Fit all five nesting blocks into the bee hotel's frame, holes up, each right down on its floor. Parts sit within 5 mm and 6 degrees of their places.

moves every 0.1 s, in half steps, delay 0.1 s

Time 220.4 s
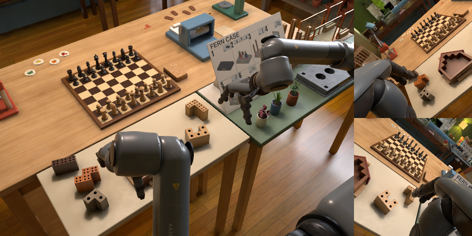C545 R544676436501600500446501584096t517487622i529606624m506607625r482607621e638644451 L471652361500600501554501416096t517513622i529394623m506393625r482393621e501666276

hold
B505500500
B518500500
B534500500
B543500500
B543500499
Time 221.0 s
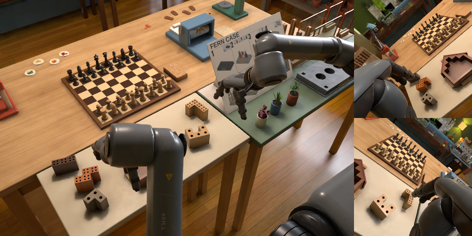C545 R538676446501600500446500584096t517487622i529606624m506607625r482607621e632644461 L464652371500600501555501416096t517513622i529394623m506393625r482393621e494666286

B534500499
B518500500
hold
hold
hold
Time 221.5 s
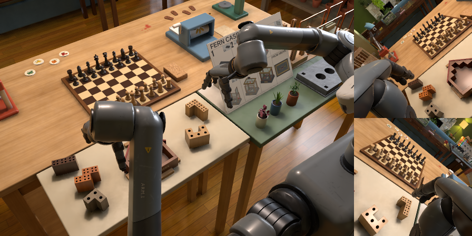C545 R533676454501600500446501584096t517487622i529606623m506607625r482607621e627644469 L459652379500600501554501416096t517513622i529394623m506393625r482393621e489666294

hold
hold
hold
hold
hold
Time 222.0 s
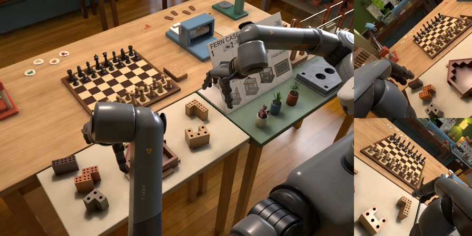C545 R533676454501600500446501584096t517487622i529606623m506607625r482607621e627644468 L459652379500600501554501416096t517513622i529394623m506393625r482393621e489666294

hold
hold
Lm500504500
Lm500524498r501516502
Lm500550481r504543493
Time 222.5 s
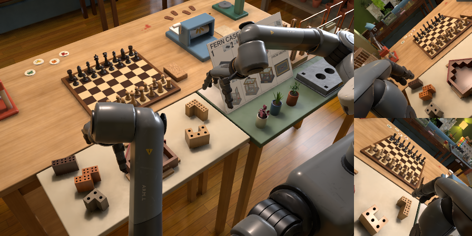C545 R533676454501600500446501584096t517487622i529606623m506607625r482607621e627644468 L459652379500600501554501416096t517513622i529394623m506401625r482397622e489666294

Li500501500m500555457r505562466
Lm500535457r503547449
Lm500513474r501522458
Lm500503492
Lm500501495r500501493
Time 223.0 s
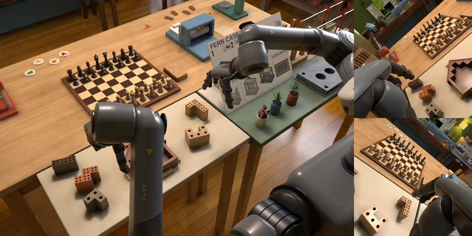C545 R533676454501600500446501584096t517487622i529606623m506607625r482607621e627644468 L459652379500600501554501416071t517513622i529395624m506456579r487460573e489666294

R502500501 Lt500499500i499504501r500500495
R515494505 L496508503500490500500t500493502i499510502
R534486512500502500500 L491520505500476500500t500488502i499509501
R560476523 L482538509500460500500t500486501i499507500
R582468533500504500500 L476552513500444500500i500504500
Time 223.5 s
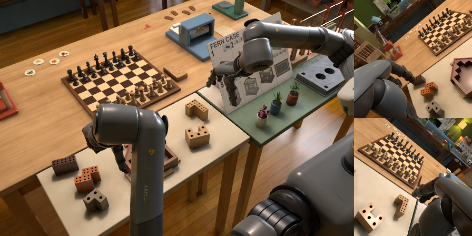C545 R540674457501600500447501585096t517487622i529606623m506607625r482607621e634643469 L457657380500600501568501426056t517503624i528405625m506456575r487460566e490666293

R599462539500506500500 L471564515500432500500t500499501
R608458544500506500500 L467568517499424502500t500494501i499514501m500500498r500500499
R612456544500504500500 L467572517499422502500t500508498i500502500m500500499r500500501
R610456543498504499500 L464572518499420502500t500502499m500501500r500500501
R602458541498506499500 L464572518500420500500t500503498m500500501
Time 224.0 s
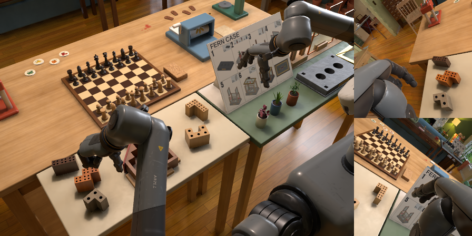C545 R565664467500600500451500587096t517487622i529606623m506607625r482607621e658642466 L449674384500600500598500479049t517500625i527413625m506456574r487460567e490661294

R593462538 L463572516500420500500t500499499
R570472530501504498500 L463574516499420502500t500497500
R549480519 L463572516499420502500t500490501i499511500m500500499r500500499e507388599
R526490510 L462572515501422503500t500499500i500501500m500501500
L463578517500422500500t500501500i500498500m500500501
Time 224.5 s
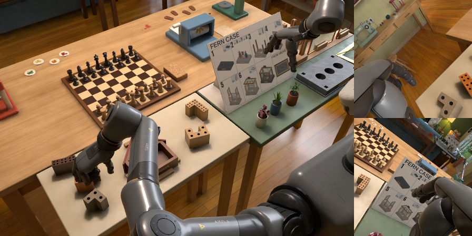C545 R585656475500600500454500589096t517487622i529606623m506607625r482607621e678640456 L439693389500600500586500551043t517495624i527415625m506456574r487460567e489634312

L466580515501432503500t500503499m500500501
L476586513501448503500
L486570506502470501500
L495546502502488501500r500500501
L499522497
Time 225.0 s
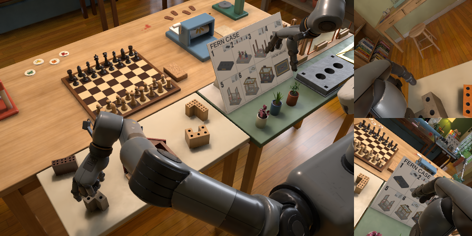C545 R585656475501600500454500589096t517487622i529606623m506607625r482607621e679640455 L432715393500600501553499585048t517498623i528410625m506456575r487460566e490629342

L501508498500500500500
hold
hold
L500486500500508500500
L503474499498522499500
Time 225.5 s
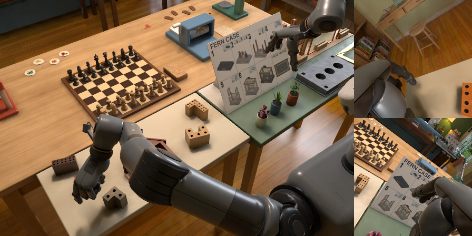C545 R585656475500600500454500589096t517487622i529606623m506607625r482607621e679640455 L432715393500600501555500584048t517498623i528410625m506456575r487460567e490629342

L506480501498542499500
L510494503497562496500
R500500500 L510502503497574496500
L510504503496580498500e491524413
L512504503496582498500e491538409
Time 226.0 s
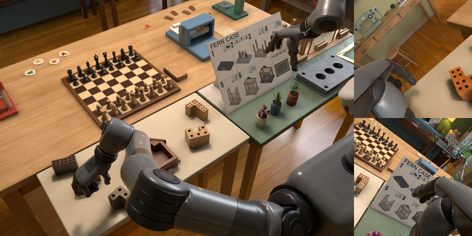C545 R585656475500600500454500589096t517487622i529606623m506607625r482607621e679640455 L434713393501600497591500541048t517498623i528410625m506456575r487460567e489630325

L512504503496582498500
L513502506496582498500
L513502504496582500500
L512504503497582501500
L513504502497580501500
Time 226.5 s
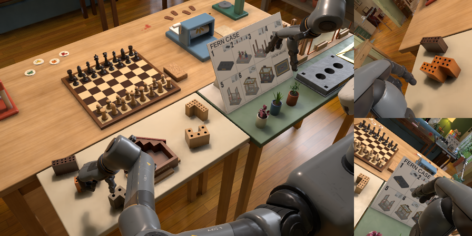C545 R585656475500600500454500589096t517487622i529606623m506607625r482607621e679640455 L437713394497600493596500473048t517498623i528410625m506456575r487460567e488642306

L511502501496580503500e514560444
L511502501498582504500e516544459
L511504501498582504500e514536467
L511502501498582504500e510524480
L511502501498582504500
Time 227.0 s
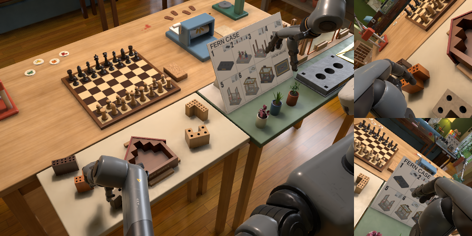C545 R585656475500600500454500589096t517487622i529606623m506607625r482607621e679641455 L440714394488599495544501410048t517498623i528410625m506456575r487460567e492657292

L511504501500582504500
L513502502500584504500
L512502499500584504500
L511502501501584503500
L513502502501582503500
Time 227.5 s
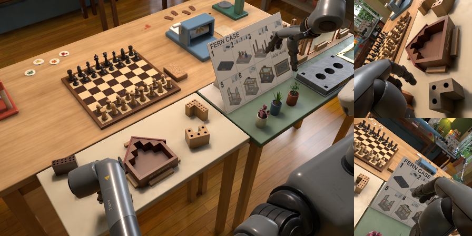C545 R585656475500600500454500589096t517487622i529606623m506607625r482607621e679641455 L443715395484598507470502405048t517498623i528410625m506456575r487460567e489658296

L511500501503578504500
L509500500504576502500
L509502500502576501500
L509504500502580501500
L509504500504582502500e470550570
